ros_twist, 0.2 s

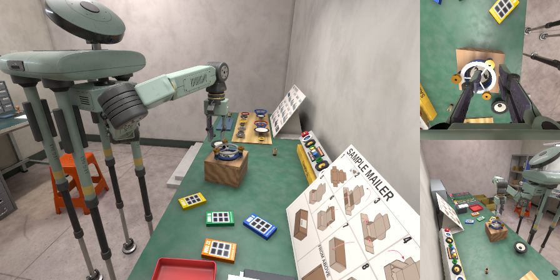R 563 164 203, 0 0 -100, -97 -23 0, 36. Base. Camera 947 -542 533, -47 79 -40, 87 50 -2

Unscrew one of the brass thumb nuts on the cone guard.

twist: {linear: {x: 0.004, y: -0.014, z: -0.054}, angular: {x: 0.00, y: 0.00, z: -0.28}}
gripper: {position: 0.036}
cmd_vel: {linear: {x: 0.000, y: 0.000}, angular: {z: 0.00}}
